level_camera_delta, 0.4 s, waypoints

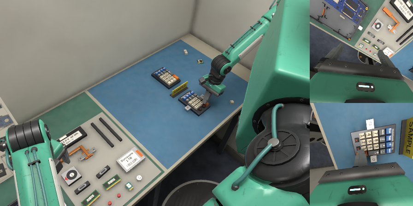R 298 897 795, -16 97 -16, -69 0 72, 0. L -250 687 295, 0 100 0, 39 0 92, 110. Base. Camera 943, 4 76 65, 100 -6 0

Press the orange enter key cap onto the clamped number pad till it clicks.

R500495501499500500501 L499500503500500500500 B500500500
